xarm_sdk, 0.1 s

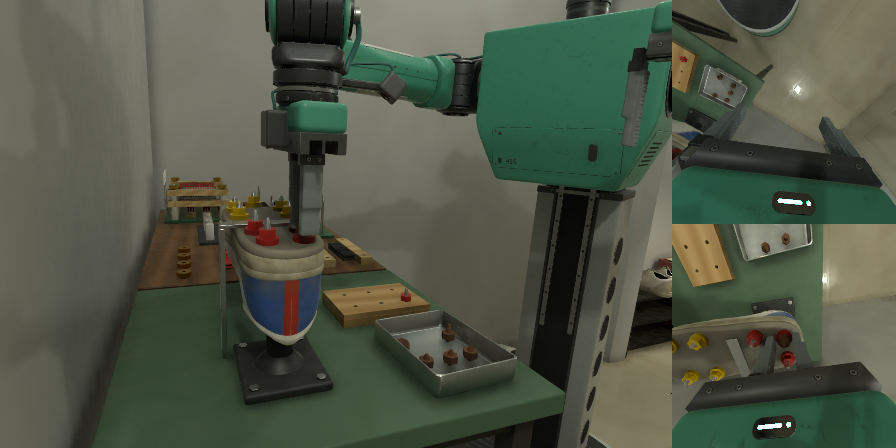R 717 -41 192, 1 0 -100, 38 92 1, 25. L 473 253 295, -1 0 -100, 0 100 0, 110. Camera 1001 299 286, -68 -70 -21, -72 69 4
right.set_servo_cartesian([716.9, -41.1, 192.4, 179.7, 0.4, 157.4])
right.set_gripper_position(194)
left.set_servo_cartesian([473.5, 252.9, 295.1, 180.0, -0.4, -180.0])
left.set_gripper_position(850)

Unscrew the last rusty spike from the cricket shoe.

right.set_servo_cartesian([716.9, -40.7, 193.4, 179.3, 0.3, 126.9])
left.set_servo_cartesian([473.5, 252.7, 295.1, 179.9, -0.4, -180.0])
